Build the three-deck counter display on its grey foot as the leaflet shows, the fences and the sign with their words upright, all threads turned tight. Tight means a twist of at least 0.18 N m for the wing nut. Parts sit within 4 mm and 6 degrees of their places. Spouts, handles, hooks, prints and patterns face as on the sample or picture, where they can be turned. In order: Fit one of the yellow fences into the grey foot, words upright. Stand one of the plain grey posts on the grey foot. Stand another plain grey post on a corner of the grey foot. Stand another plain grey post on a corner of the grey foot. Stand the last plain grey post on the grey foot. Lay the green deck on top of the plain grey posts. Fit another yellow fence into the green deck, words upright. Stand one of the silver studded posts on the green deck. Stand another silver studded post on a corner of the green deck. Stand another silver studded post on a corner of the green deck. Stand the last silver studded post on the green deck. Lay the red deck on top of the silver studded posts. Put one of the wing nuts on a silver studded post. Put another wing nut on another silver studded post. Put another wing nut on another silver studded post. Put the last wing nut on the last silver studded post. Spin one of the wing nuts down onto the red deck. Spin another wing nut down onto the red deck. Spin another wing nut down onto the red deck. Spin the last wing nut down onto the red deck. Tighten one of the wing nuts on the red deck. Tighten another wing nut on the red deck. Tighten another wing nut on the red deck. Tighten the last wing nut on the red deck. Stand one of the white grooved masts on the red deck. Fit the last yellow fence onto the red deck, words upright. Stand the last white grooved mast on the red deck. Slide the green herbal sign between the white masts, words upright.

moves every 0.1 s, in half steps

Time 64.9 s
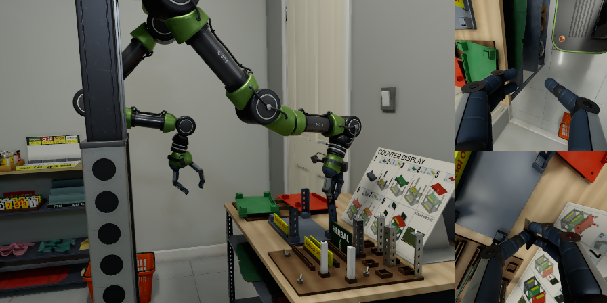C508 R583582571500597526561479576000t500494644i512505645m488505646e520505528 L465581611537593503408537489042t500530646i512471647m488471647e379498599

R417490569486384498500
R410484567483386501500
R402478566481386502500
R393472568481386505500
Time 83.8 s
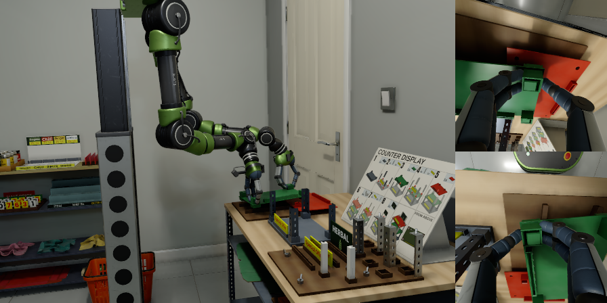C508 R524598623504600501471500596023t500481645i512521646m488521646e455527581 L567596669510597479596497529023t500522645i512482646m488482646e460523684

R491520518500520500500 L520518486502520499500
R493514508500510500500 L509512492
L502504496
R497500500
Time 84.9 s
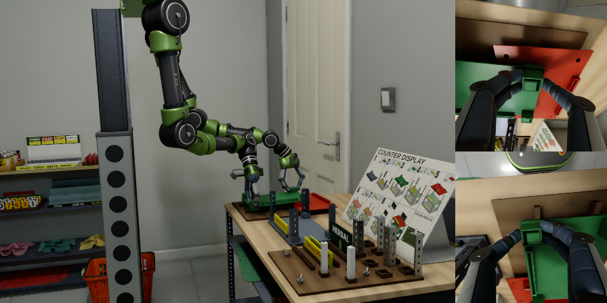C508 R523601626504600501480500598026t500479646i512522646m488522646e457527584 L569598667508597479598496520026t500524645i512481646m488481647e465521684

Rt500497500i500504500m500504500 Lt500503500i500496500m500496500
Rt500493500i500506500m500506500 Lt500506500i500492500m500492500
Ri500507500m500507500 Li500490501
Rt500495500i500507501m500507501 Lt500503500i500490501
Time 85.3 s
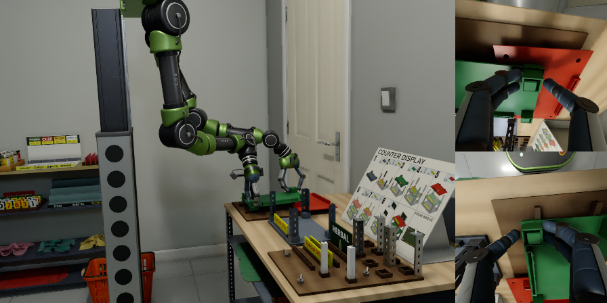C508 R523601626504600501480500598036t500473646i512526646m488527646e457527584 L570598667508597479598496520037t500529645i512476646m488474647e465521684

Ri500506501m500506501 Li500492501
Ri500505501 Li500494501
hold
Rm500503500
R500490500 L497490500
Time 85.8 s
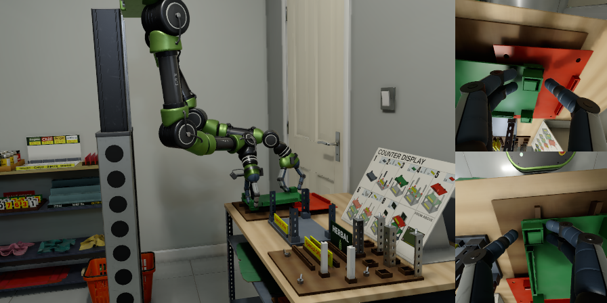C508 R523601625504600501480500598043t500471646i512531647m488531647e457527584 L569598667508597479598496520042t500530645i512470646m488472647e465521684

R498474501m500502500 L497472500
R505458496504506502500i500499500m500498500 L494450499499498498500i500499500
R511450488511516504500i500496500m500496500 L486432498497492500500i500503500
R527458476521536506500m500496500 L461434496494474505500i500504500
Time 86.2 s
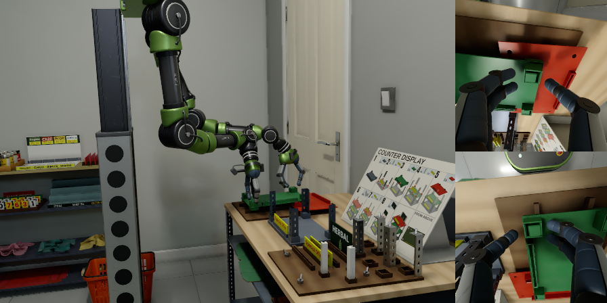C508 R524596625503600503483498598043t500471646i512531647m488531647e456527583 L569592667509597478598496522043t500530645i512468647m488472647e462522684

R546478468533560506500 L430448492491450508500
R561490471539580504500 L404470490486430508500
R569494483539592497500 L390488488485416507500
R568490499533600494500 L383500489484408505500
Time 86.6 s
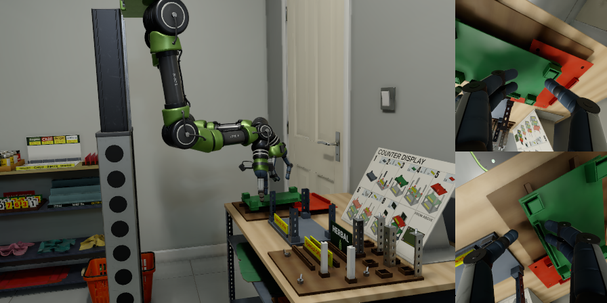C508 R532593621504598519516480597041t500471646i512529647m488529647e459527583 L558585666511596476588502548041t500530645i512472647m488472647e448526685

R567486513527604491500 L380508489483406501500
R562484519522606495500 L379512490485404497500
R562486522520606502500 L380516489487406493500
R562486522518606506500 L383522486488408492500
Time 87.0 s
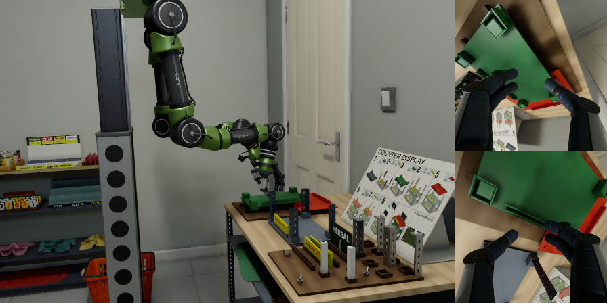C508 R545591624525593526571464560041t500471646i512529647m488529647e465526585 L535587664527594477544509589041t500530645i512472647m488472647e431527688

R560484524517606512500 L388530479492410491500
R560480524514606514500 L408524472502418499500
R559478525514606517500 L439504462514428514500
R557478526514606520500 L467496460517446525500
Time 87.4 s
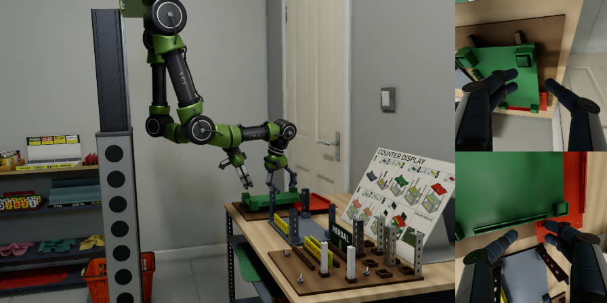C508 R556588628531594516595468504041t500471646i512529647m488529647e475524588 L519591661537593493496508600041t500530645i512472647m488472647e426527691

R556480524512606521500 L487508464514466524500
R554482523512604524500 L495520478508484517500
R552484523512604524500 L497518490
R550486524511604527500
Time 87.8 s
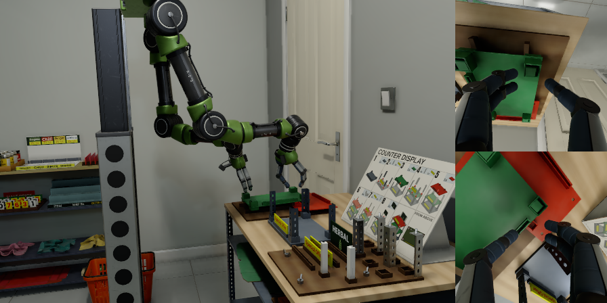C508 R566585632525597505582482446041t500471646i512529647m488529647e484521590 L517593656527596505481500598041t500530645i512472647m488472647e435527685

R549490525511604527500
R546498522510600528500
R543512519510594528500
R534528514508574522500
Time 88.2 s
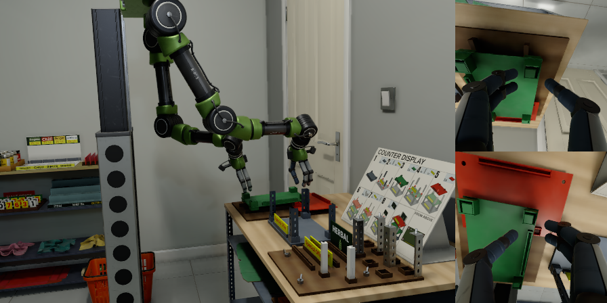C508 R573585635510599500539496408041t500471646i512529647m488529647e493516592 L517593656526596505481500598041t500530645i512472647m488472647e435527685

R519540508506546513500
R507538502
L497498500
R498508501
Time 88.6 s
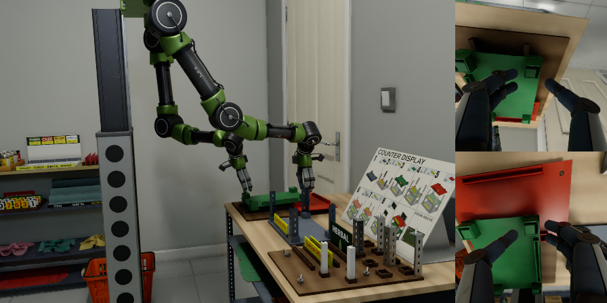C508 R576591636504600501520500402041t500471646i512529647m488529647e497514593 L517593656526596505481500598041t500530645i512472647m488472647e435527685

R497500500500500500500
hold
hold
R497508500499500498500 L498508501
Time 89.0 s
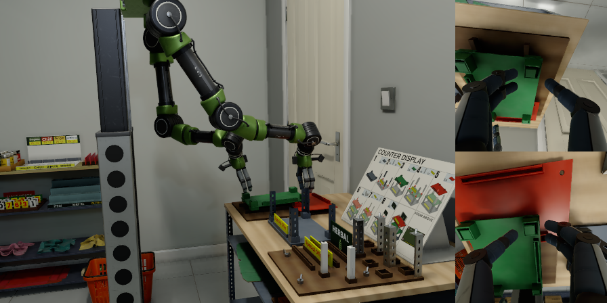C508 R576591636504600501520500402041t500471646i512529647m488529647e498514593 L517593656526596505481500598041t500530645i512472647m488472647e435527685

R496518501499502498500 L497518503500498500500
R493526501 L496526501
R496530501 L497528500
R497530500 L499530498
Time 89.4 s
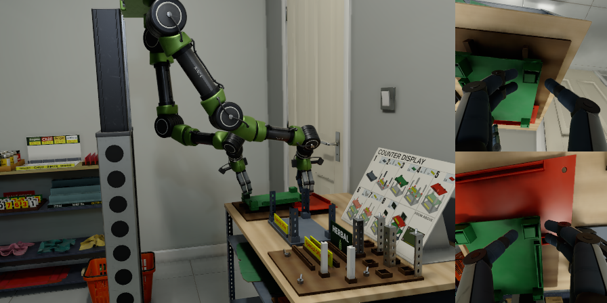C508 R576595636504600500519500402041t500471646i512529647m488529647e498514594 L517597657526596505480500598041t500530645i512472647m488472647e436527685

R499528498 L497528500
R497518500 L498520501
hold
hold
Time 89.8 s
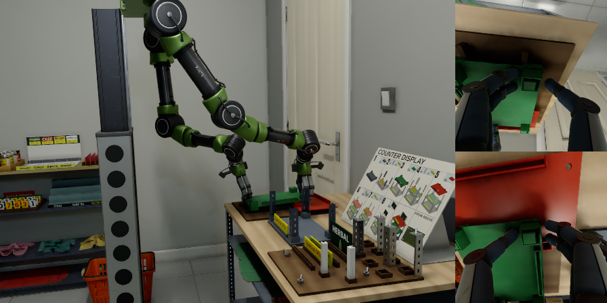C508 R576599636504600500519500402040t500471646i512529647m488529647e499513594 L517600657526596505480501598041t500530645i512472647m488472647e436527684

R497500500
Rt500504500i500495500m500496500 Lt500496500i500504500m500505500
Rt500505500i500494500m500495500 Lt500495500i500505500
Rt500505500m500495500 Li500505500m500505500
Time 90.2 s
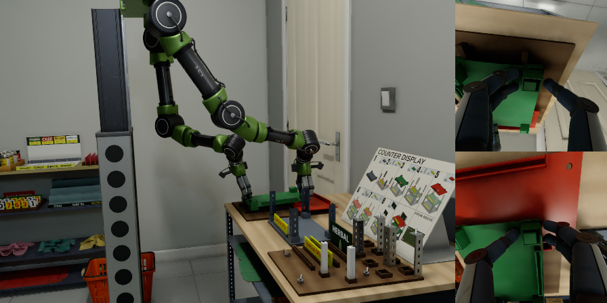C508 R576599636504600501519500402035t500474646i512525647m488526647e499513594 L517600657526596504480501598036t500527645i512474647m488475647e436527684

Rt500505500i500494500m500495500 Lt500495500i500505500m500505500
Rt500505500i500494500m500495500 Lt500498500i500505500m500505500
Rt500505500i500499500m500495500 Lt500501500i500505500m500505500
Rt500505500m500495500 Lt500501500i500505500m500505500
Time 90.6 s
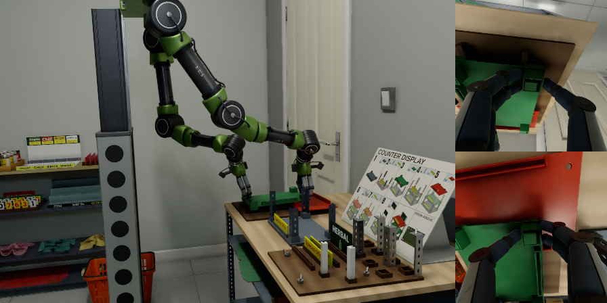C508 R576599636504600501519500402027t500478646i512522647m488522647e500513594 L517600657526596505480501598029t500525646i512479646m488480647e436527684

Rt500505498i500495498m500497499 Li500505500m500505500
Rt500512495i500487496m500491497 Li500505500m500501500
Rt500519491i500481493m500484494 L497500500i500504500
Rt500520491i500481493m500483494 Li500504500
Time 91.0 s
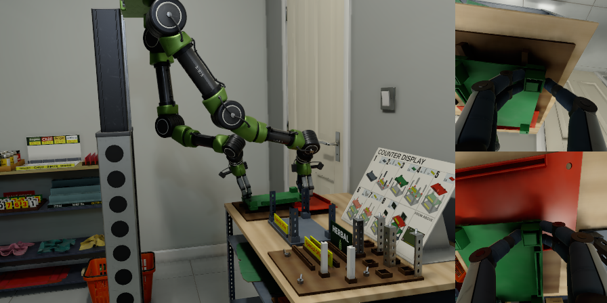C508 R576599636504600500519500402023t500480645i512521646m488520646e499513594 L517600657526596505480501598027t500527646i512483647m488482647e437527684

Lt500498499i500501500m500502499
Ri500482494 Lt500490497i500506498m500508497
Lt500482494i500511496m500514495
Lt500478492i500516494m500517494
Lm500517494
Li500516494
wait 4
R498496501
hold
hold
hold
R499480498 L497482500
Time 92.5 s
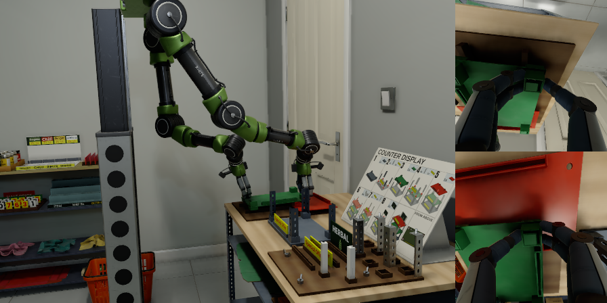C508 R576599637504600500519499402023t500480645i512521646m488520646e499513594 L517600657526596505480501598023t500524645i512484646m488484646e436527684

R497458497 L498464501502502499500
R495426484502510493500 L502440506503510495500
R488404469503520487500 L506426511504522489500t500486496i500512496m500512496
R480392447505532483500 L510418512507532484500i500511496
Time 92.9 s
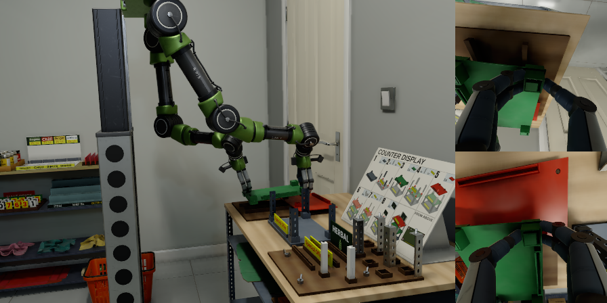C508 R576590634507600501514500401023t500480645i512521647m488520646e492517591 L518593657529596504485500599023t500524645i512484646m488484647e434527686

R476386432507538484500 L516416507508538481500
R475398415509544485500 L523420497509542482500
R477412405509544485500 L531430485509544485500t500484495i500513495m500514495
R478432397508546488500 L538440474511546488500t500482494i500515494m500515494
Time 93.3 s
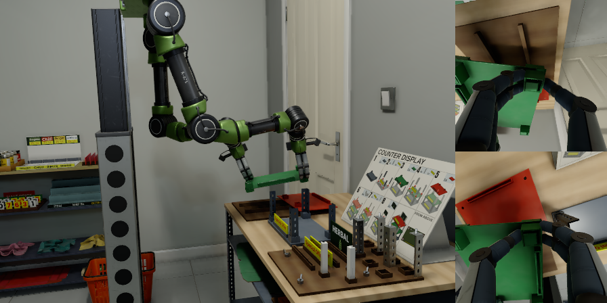C508 R572572622517599503491504401023t500480644i512521647m488520646e476524584 L522579657538592500509496600024t500524645i512484646m488484647e429527690

R477446392510546490500 L542450469511546491500t500480492i500516493m500517493
R473462390511546494500 L544456462511546491500
R471472390511546494500 L546462458511546494500
R469482391510546497500 L549468453512546496500t500480493
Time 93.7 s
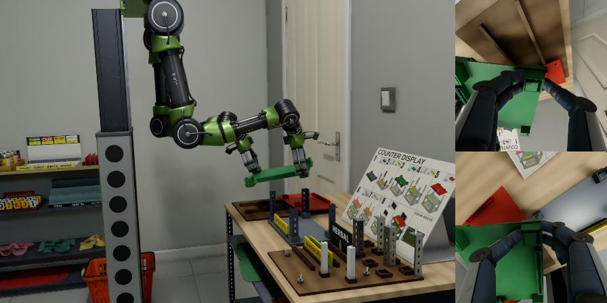C508 R569565605522598504468511406023t500480644i512521647m488520646e464526580 L528572652542591496532490594023t500524645i512484646m488484646e430527689

R469490394510546497500 L552472450512546498500
R468498397510546500500 L555476448512546498500
R468504400511546501500 L557480444510546500500
R468508403511546504500 L559482439510546502500
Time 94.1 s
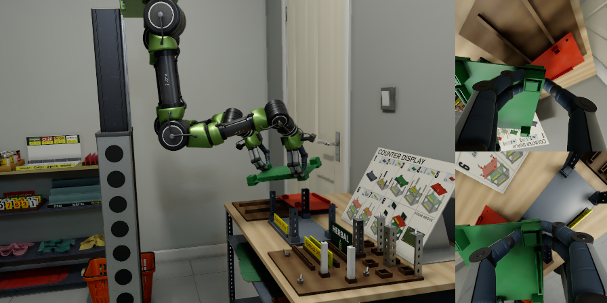C508 R563564585524597504442518421023t500481644i512521647m488520646e454527579 L539568642540591490558483579023t500524645i512484646m488484646e436527684

R467510405509546505500 L560484434509546505500
R467508408508546509500t500519493m500483494 L562484430509546508500
R467508411507546512500 L563486426508546509500
R468506413507544515500 L564486423507544512500
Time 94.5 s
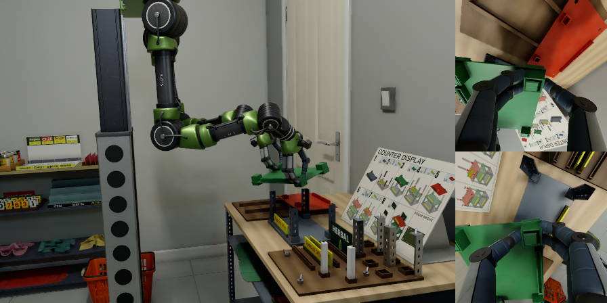C508 R558566569521598503422519440023t500481645i512521647m488521647e450527579 L549566630533593485578482560023t500524645i512484646m488484646e447525677

R468504415505544516500 L564488417504544515500
R471502416502544519500 L565492412504544517500
R472500417502542522500 L564498407501542520500
R477508424500540523500 L561514410499540521500
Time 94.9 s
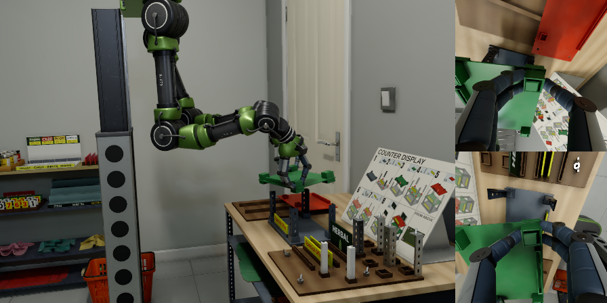C508 R552567554511599502408511463023t500481645i512521647m488521647e451527579 L561565615519596481592489537023t500524645i512484646m488484646e462520667

R480520434498536522500 L554530418499534521500
R486530457497526518500 L539540443498526517500
R488534479497518513500 L523540468498518510500
R493524495 L507528489
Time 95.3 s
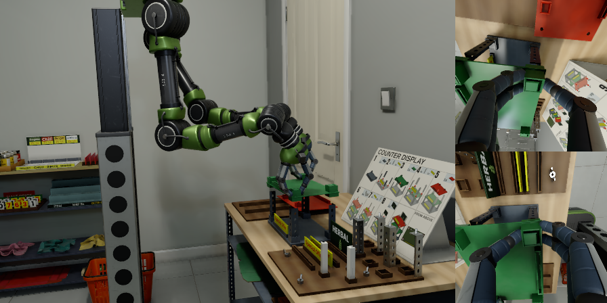C508 R550572545501600500402501479023t500480645i512521647m488520647e454527578 L568571604504598479598500521023t500524645i512484646m488484646e476511659

hold
hold
hold
hold
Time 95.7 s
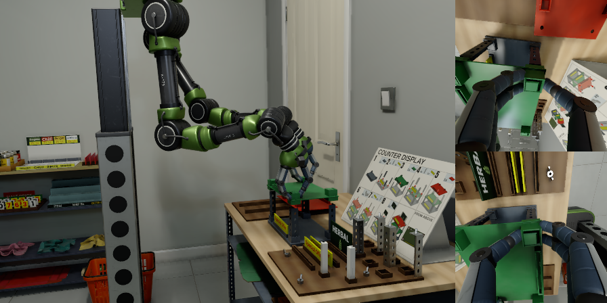C508 R549573545500600500402500481023t500481645i512521647m488521647e454527578 L568573604504598478598500519023t500524645i512484646m488484646e476511659

hold
R498500501m500482493 L498498501
R497504503503502500500 L498500501501500502500
R497508505504502502500 L500504503504502502500
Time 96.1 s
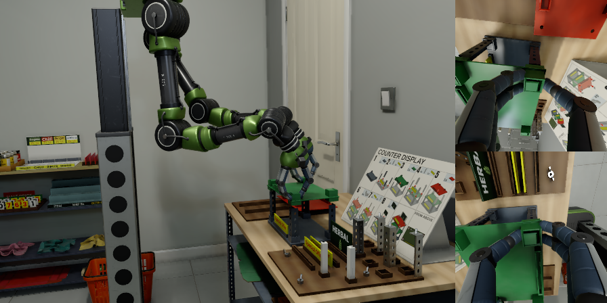C508 R549574545500600500402500481023t500480645i512521647m488520646e454527578 L569574603504598478598501520023t500524645i512484646m488484646e476511659

R497508505 L500506503
R498508504 L498508501
R497508503 L498508501
R497510503 L496510501
